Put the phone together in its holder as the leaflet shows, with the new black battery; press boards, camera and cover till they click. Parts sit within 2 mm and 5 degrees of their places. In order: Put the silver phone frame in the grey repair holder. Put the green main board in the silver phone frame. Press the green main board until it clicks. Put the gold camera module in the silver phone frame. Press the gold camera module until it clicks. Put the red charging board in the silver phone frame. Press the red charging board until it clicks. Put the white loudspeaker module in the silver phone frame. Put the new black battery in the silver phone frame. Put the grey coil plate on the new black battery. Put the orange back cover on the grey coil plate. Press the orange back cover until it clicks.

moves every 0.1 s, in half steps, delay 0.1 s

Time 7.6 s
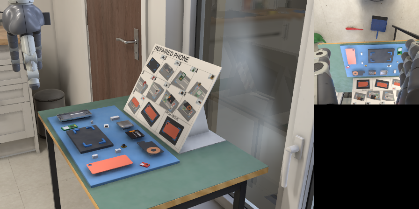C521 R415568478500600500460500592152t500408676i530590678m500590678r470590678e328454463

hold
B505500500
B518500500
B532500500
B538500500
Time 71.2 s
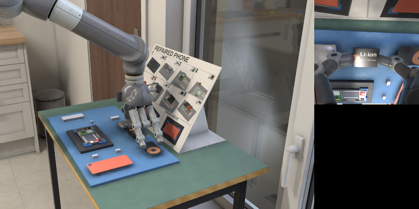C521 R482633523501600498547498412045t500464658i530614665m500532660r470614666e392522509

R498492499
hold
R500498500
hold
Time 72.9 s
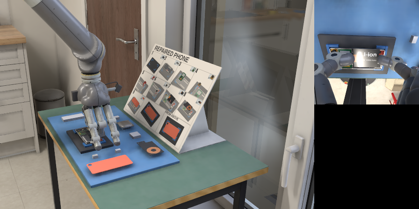C521 R447631516502600499547498412045t500464658i530613665m500532660r470614666e375493512

R493504496
R498502499499500502500
hold
hold
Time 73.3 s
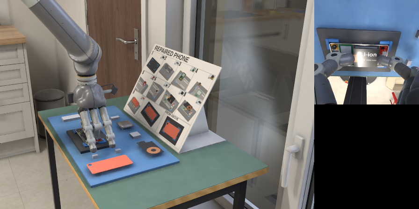C521 R445632515501600498547498412045t500464658i530613665m500532660r470614666e375492512

R500504500
R500508500
R500508500
R500506500
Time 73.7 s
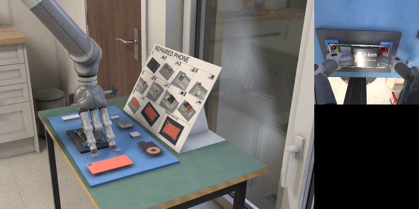C521 R445633515501600498547498412045t500464658i530613665m500532660r470614666e375493512

hold
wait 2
Rt500501500m500499500r500502498
Rt500501500m500499500r500501500
R500498500t500498503m500502500
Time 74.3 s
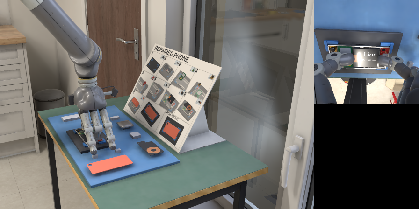C521 R445634515501600498547498412045t500464658i530613665m500532660r470613667e375494512

R500492500r500502499
R500488500t500499501i500501499m500503501r500502498
R500488500t500501499i500505497r500504497
R500492500t500501498i500508494r500506495
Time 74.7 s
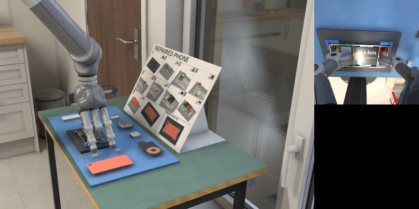C521 R445632515501600498547498412048t500462661i530614665m500534661r470614666e375493512

Ri500508494r500505496
Ri500506495r500505496
Rr500505496
Ri500503498r500508493
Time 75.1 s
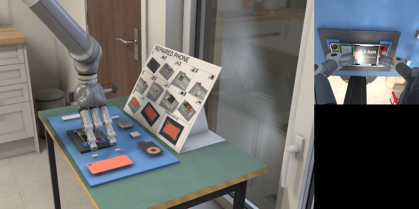C521 R445631515501600498547498412048t500463659i530622659m500535661r470617664e374492512

R507496498500506500500r500505495e498504506
R518492494500516500500r500504496e501510508
R537490489500530500500r500504496
R559490482498546499500r500505496
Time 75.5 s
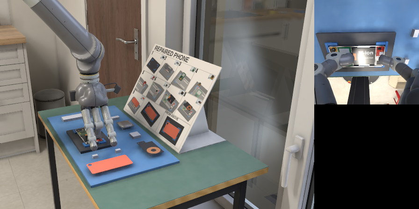C521 R448630515500600498540498408048t500463659i530625657m500535661r470620661e374493513

R577494476498560499500
R591496474498572499500r500504496
R598500470498578499500
R601504469498580499500r500501499
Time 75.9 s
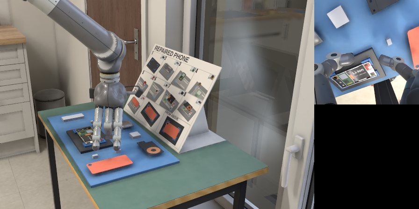C521 R465628509499600496491496400048t500463659i530625657m500535661r470624657e381504514

R595506470498576499500
R587508473500568500500
R573510478500558500500
R559510482500544497500
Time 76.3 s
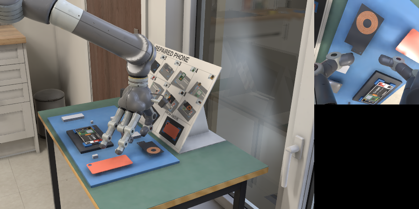C521 R485630503496600496440494420048t500463659i530625657m500535661r470625656e393525508

R540510489500530497500
R524508494501518498500
R514506496501508498500
hold
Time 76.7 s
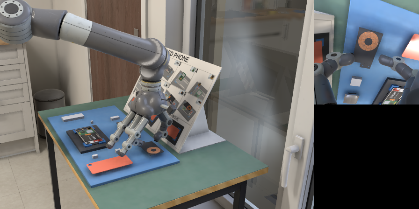C521 R492632501495600496425494434048t500463659i530625657m500535661r470625656e400538499

R500500500501500498500
hold
R500500500
R502504501
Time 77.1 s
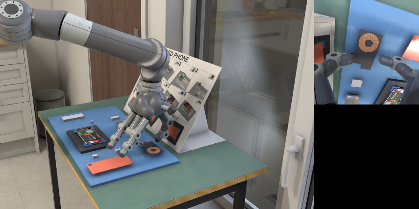C521 R493632501496600497424495435048t500463659i530625657m500535661r470625656e400538498

R503508500
R503512497498500499500
R503514497
R500512500
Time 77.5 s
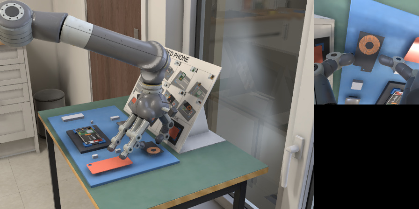C521 R494634500496600496424495435048t500463659i530625657m500535661r470625656e401539498

R500508500
hold
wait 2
Rt500508499m500492499
Rt500501500m500499500r500499501
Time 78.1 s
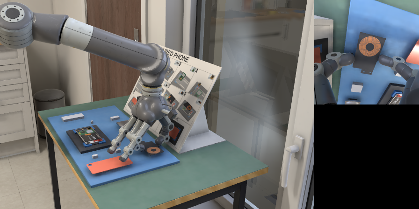C521 R494636500497600496424495435048t500463659i530625657m500535661r470625656e401541498

Ri500497502m500499500r500495504
Rt500503499i500499500m500498499r500499501
Ri500497502m500496499r500496503
Ri500496504r500496503
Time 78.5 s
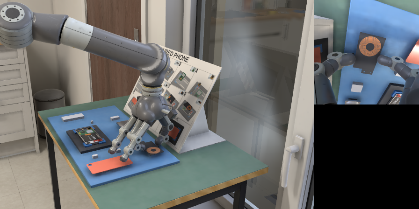C521 R494636500497600496424495435043t500466659i530622659m500532661r470622659e401541498

Ri500497503m500497499r500494505
R500500500i500495504r500495504
R500498500i500498501r500496503
R500496500
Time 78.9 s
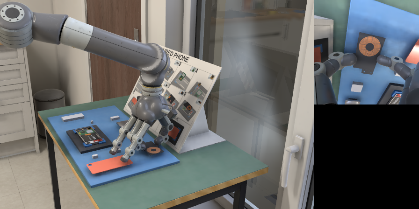C521 R494635500497600496424495435040t500468658i530620661m500531661r470618662e401540498

R500492500
R500490500
R500488500
R500490500
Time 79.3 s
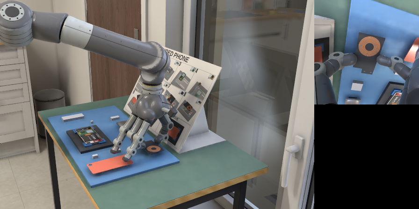C521 R494634500497600496424495435039t500468658i530614666m500531660r470615665e401540498

R500494500
hold
hold
R486494504
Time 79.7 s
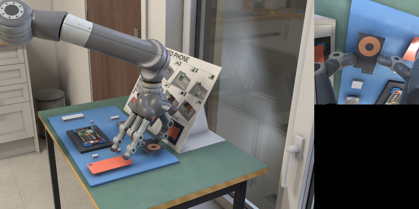C521 R494633500497600496424495435039t500468658i530614666m500531660r470615665e400539498

R470488511
R448486522498502499500
R431488526497502497500
R415490534497502497500
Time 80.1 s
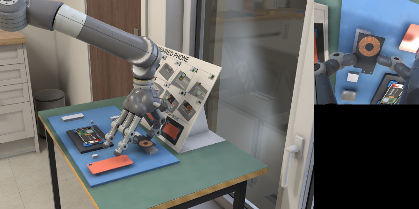C521 R486631504498600496423496436039t500468658i530614666m500531660r470615665e396530506

R401490538497502497500
R394494540497502497500
R392496540496502499500
R397500537496502499500
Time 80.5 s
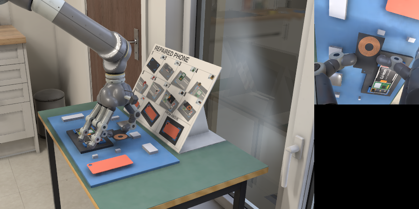C521 R464629512501600495422497437039t500468658i530614666m500530660r470615665e380514522

R407504534496504499500
R425506528
R442508522
R462508515500500500500
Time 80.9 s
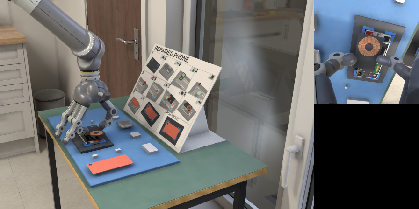C521 R447630518502600493421497439039t500468658i530614666m500530660r470615665e364505531

R478506508
R489504504499500502500
hold
hold
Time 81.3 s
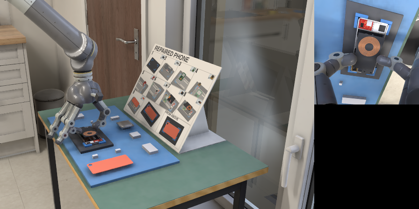C521 R441631520502600492421497439039t500468658i530614666m500530660r470615665e360503533

hold
R500504500500502500500
R500508500
R500508500
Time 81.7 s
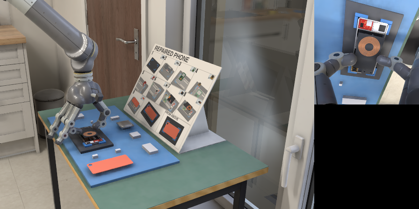C521 R441632520502600492421497439039t500468658i530614666m500530660r470615665e360504533

R501504498
hold
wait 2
Ri500503498
Rt500499500i500508494m500501500r500504497
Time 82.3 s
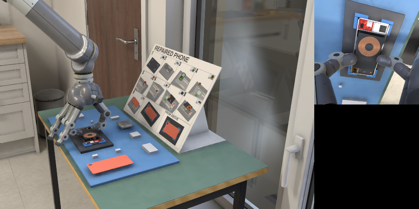C521 R441633520502600492421497439039t500468658i530614666m500530660r470615665e361505534

Rt500496500i500508493m500503500r500508494
Rt500495500i500505496m500504500r500509493
Rt500495500i500505496
Rr500503497
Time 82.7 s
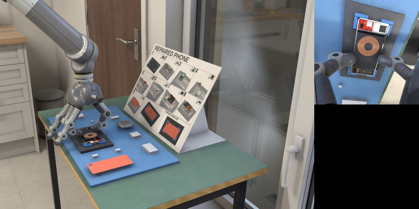C521 R441633520502600492421497439042t500467658i530618663m500532660r470620661e361505534

Ri500505496
Ri500504496
hold
hold
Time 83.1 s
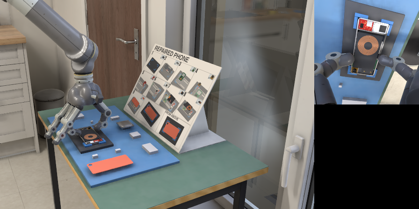C521 R441633520502600492421497439048t500463658i530622659m500534660r470624657e361505534

R500498500
R500494500
R500492500
R500490500
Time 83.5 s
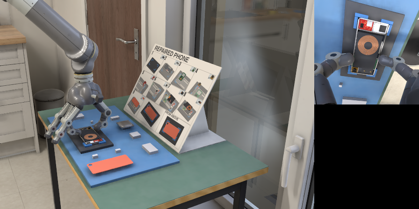C521 R441632520502600492421497439048t500463658i530624657m500534660r470624657e361504533

hold
R500496500
hold
R500500500
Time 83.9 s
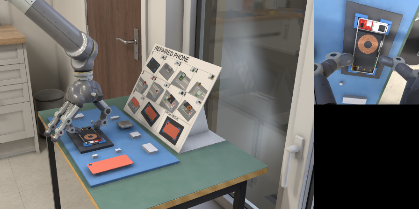C521 R441631520502600492421497439048t500463658i530624657m500534660r470624657e360503533

hold
R494502485502500501500
R488504459505500504500e515486482
R485504443508500506500e523480472
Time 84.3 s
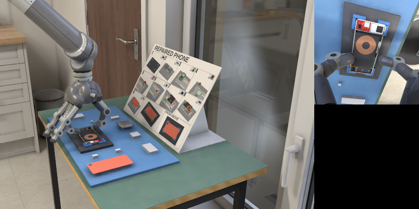C521 R440631518501600493421497439048t500463658i530624657m500534660r470624657e361503533

R485504446508500506500
R489506463506500505500
R494510485
R500508497
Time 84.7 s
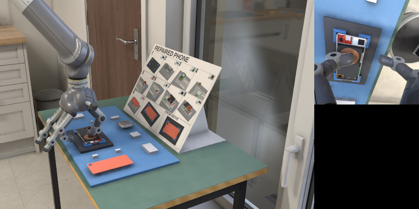C521 R437633508497600498421497439048t500463658i530624657m500534660r470624657e366499527

R500506500
R498504499
R497504497t500500501
R497502497
